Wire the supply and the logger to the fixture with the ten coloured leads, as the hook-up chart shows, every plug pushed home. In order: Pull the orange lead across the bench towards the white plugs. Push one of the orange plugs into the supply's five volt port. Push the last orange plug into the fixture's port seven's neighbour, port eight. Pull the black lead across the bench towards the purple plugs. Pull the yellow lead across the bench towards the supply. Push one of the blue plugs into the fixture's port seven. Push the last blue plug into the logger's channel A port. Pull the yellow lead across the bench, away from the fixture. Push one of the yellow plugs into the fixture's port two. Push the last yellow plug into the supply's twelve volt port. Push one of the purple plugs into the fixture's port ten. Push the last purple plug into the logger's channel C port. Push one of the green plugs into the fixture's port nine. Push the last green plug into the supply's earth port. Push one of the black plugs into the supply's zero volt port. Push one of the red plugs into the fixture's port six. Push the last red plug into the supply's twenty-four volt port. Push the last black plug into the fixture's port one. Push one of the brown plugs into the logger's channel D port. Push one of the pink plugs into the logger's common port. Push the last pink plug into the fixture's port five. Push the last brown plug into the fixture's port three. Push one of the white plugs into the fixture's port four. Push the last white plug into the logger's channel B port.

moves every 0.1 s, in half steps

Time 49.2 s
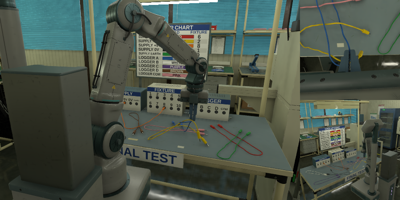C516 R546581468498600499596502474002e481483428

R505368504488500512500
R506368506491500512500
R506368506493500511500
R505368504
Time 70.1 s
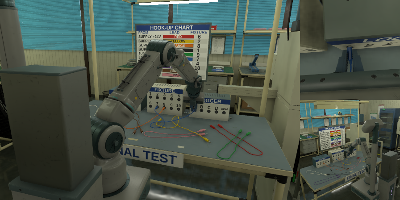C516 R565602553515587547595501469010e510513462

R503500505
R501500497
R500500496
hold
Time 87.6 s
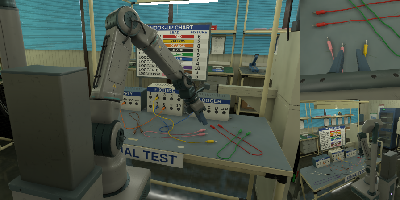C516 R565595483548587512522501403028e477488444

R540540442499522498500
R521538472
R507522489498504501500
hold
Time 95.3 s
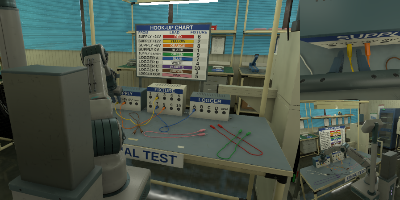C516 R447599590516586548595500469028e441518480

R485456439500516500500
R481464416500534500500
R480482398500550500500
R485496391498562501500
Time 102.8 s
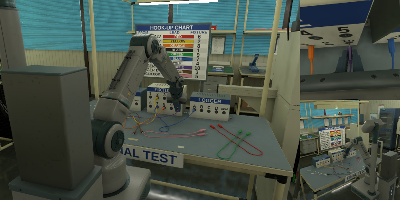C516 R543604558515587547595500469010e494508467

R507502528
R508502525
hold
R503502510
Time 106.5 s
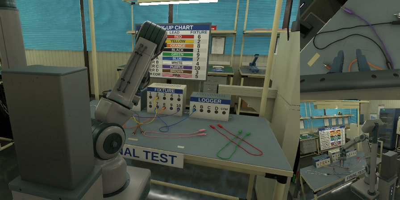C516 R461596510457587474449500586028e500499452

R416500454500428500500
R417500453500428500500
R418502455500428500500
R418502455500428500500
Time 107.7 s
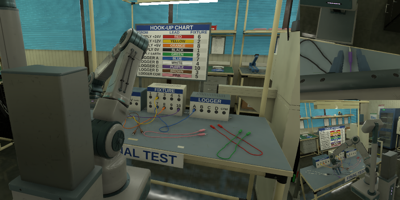C516 R430602492497587450400500507028e484505468

R504548514500510500500
R504558514498508501500
R501550506
R500530500501502502500
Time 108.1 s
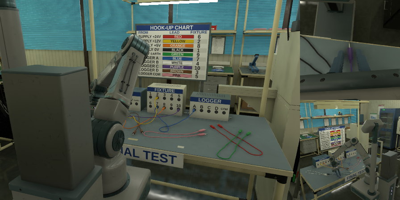C516 R430612495494586450401500512028e485511474

hold
hold
R500500500500500500472
hold
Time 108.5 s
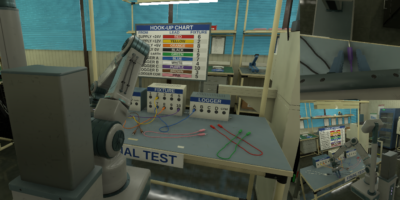C516 R430613495493586450401499512023e485511474

hold
hold
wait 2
R503496521
R505488541
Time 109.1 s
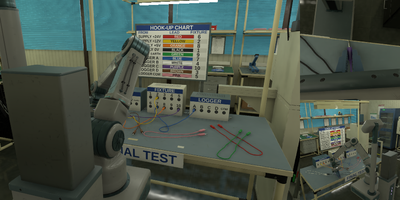C516 R430613496493586450401499512010e485512475

R506460545
R508430537502502499500
R526410529502514499500
R553416527500530500500
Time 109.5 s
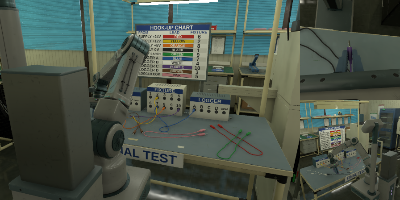C516 R433601504492587451401500516010e485509472

R585446527498550501500
R606478526498566501500
R617498527498574501500
R619502526500574500500
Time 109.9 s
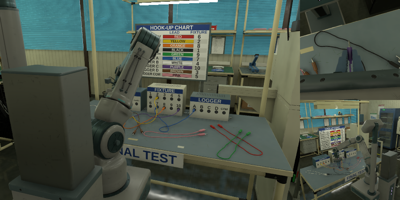C516 R453594509472586458417499556010e497504460

R617502527499574498500
R618500528499574498500
R618500528500574500500
R619500526500574500500
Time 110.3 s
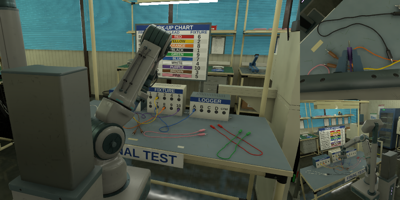C516 R477594515455586478457500590010e506502451

R619502526500574500500
R617502527500574500500
R617500527500574500500
R617500527500574500500
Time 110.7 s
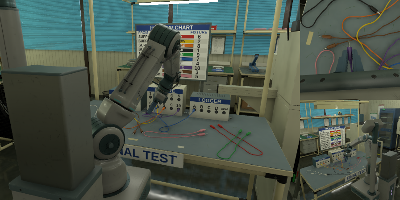C516 R501594520450586504508500600010e512501443

R617500527500574500500
R617502527502574499500
R617502527502574499500
R617500527500574500500
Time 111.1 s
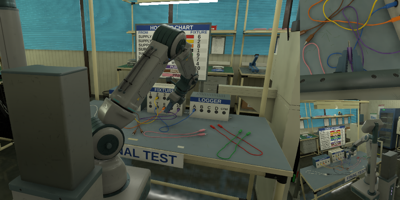C516 R525594525459586529558500582010e516502439

R617500527500574500500
R616502528499574498500
R616502528499574498500
R616500528500574500500
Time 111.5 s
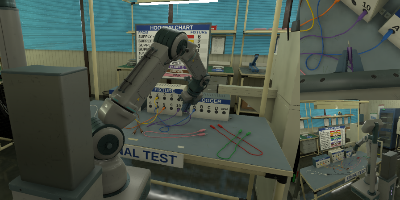C516 R550595531479587546591500541010e517504440

R616500528502574499500
R616502528502574499500
R612508530500570500500
R602516528500564500500
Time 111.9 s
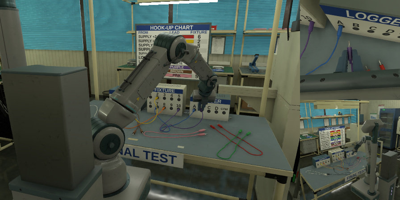C516 R574595536504586550599501490010e517508448

R569534523499544498500
R532544516499522498500
R509534508
R502514503
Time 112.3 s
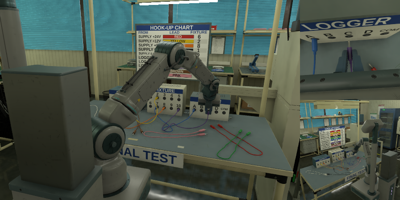C516 R584602540515586548595500469010e518514455

hold
hold
hold
hold
R499500503500502500500
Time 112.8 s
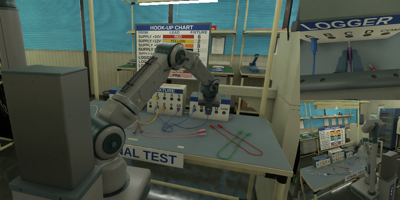C516 R583602540515586548595500470010e518515455

R502502508500504500500
R505502516
R508500521
R507500524
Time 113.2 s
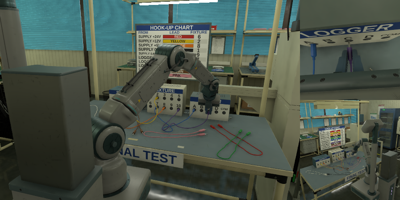C516 R585602543516587547595500468010e518516458

R508500525
R507500528
R507500528
R508502525
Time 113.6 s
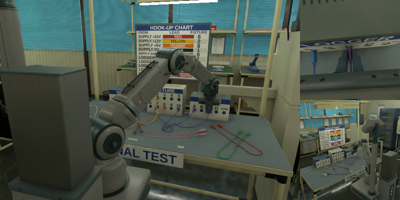C516 R586602546515587546595500468010e519520461

R505502516
R500502507
R496502498
R495502496
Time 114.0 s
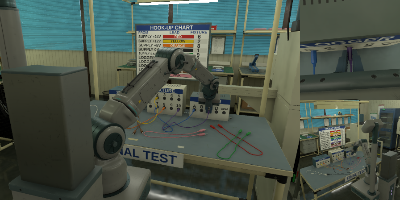C516 R586602546517586547595500467010e519519460

hold
R498500497
hold
hold
R496500498500500500518
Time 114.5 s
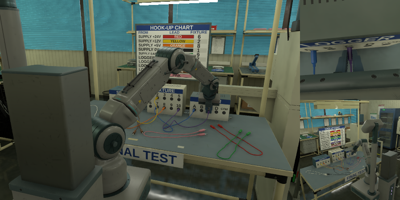C516 R586602546516586548595500468010e519519460

hold
hold
hold
R499498498
R496482486
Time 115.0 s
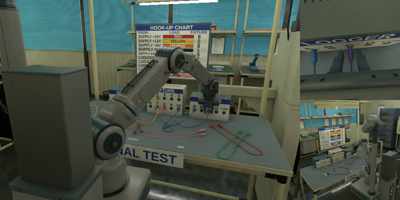C516 R585602546516586548595500468028e519519460

R495464468
R512454445500504500500
R534464427500510500500
R560484416498516501500
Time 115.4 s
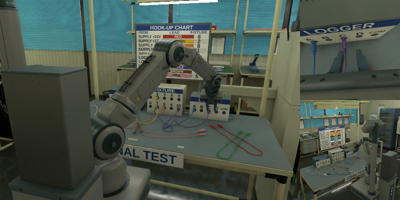C516 R588595536518586547593500465028e517511453

R577500414498520501500
R586508413500522500500
R586510413500522500500
R584510414500522500500e527512479
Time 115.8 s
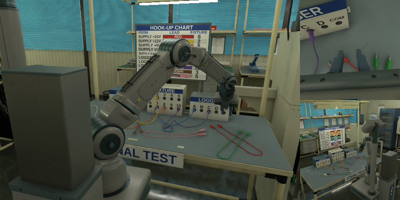C516 R604596518525586544587500451028e523512446

R578514420500520500500
R555528443500514500500
R532536467500508500500
R513526490
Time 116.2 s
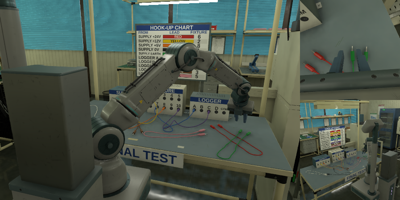C516 R616601505529587541582500442028e528515443

R503510498
hold
hold
hold
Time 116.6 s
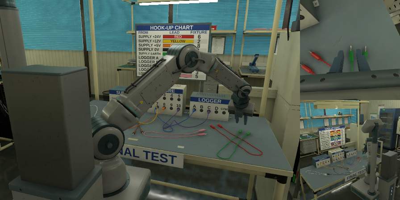C516 R616602505529587541581500442028e528516443

hold
R500524496498504501500
R498548492
R498558492498504501500
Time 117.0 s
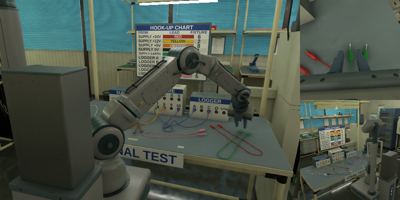C516 R616608504529587540580500440028e529517444

R500548496
R499528498
hold
R500500500
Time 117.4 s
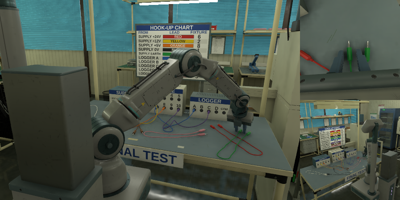C516 R616613504530587539580500440028e531520444

R498500501500500500472
hold
hold
hold
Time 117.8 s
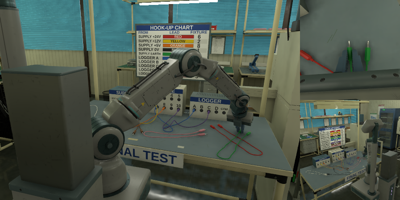C516 R616613504530587539580500440010e531520444

hold
hold
R500470500
R498438501
R486408508500498500500
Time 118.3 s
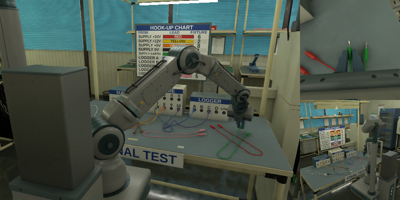C516 R616605504530587539580500440010e529517444

R469406518500496500500
R435436540500492500500
R404472558500490500500
R385498569500488500500
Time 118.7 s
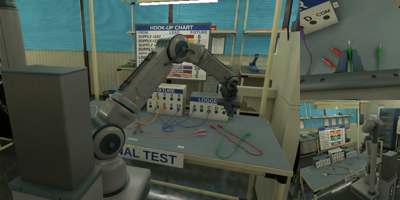C516 R601594513528587541583500444010e519508445

R382502568500486500500
R382504568500486500500
R383504570500486500500
R383504570500488500500
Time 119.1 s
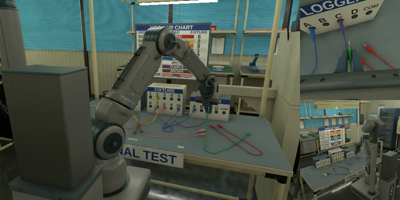C516 R577595527524587544588500453010e508502449

R385504569500488500500
R382504568499486503500
R382504568501486502500
R384502567500486500500
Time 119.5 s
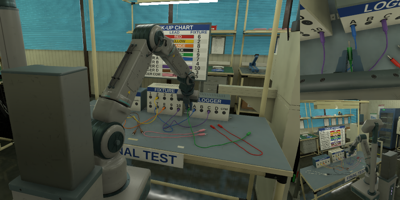C516 R553596541519587546592500461010e498499454

R385504569500486500500
R390510569500488500500
R402520562500490500500
R436534544500492500500
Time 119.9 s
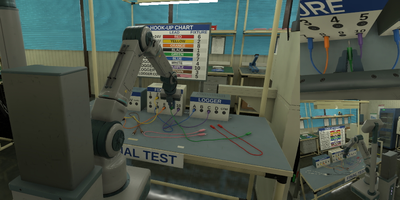C516 R532599555516587547595500469010e488500461

R473544525
R496534509
hold
hold
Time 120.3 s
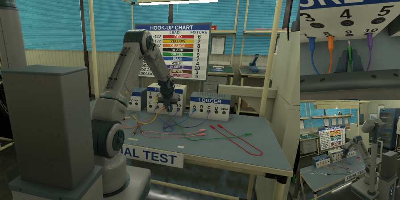C516 R530604557515587547595500470010e488503465

hold
hold
R500500500
hold
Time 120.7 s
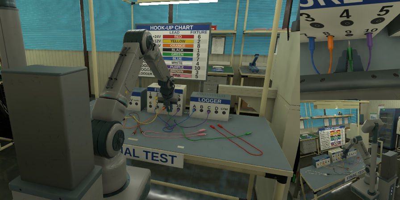C516 R530604557515587547595500470010e488503465

hold
hold
hold
hold
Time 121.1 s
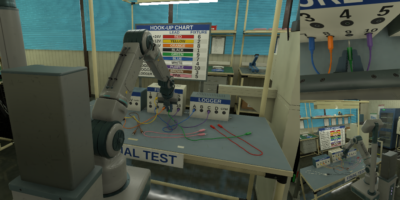C516 R530604557515587547595500470010e488503465

R504500507502502499500
R508500514
R508500518
R508498521
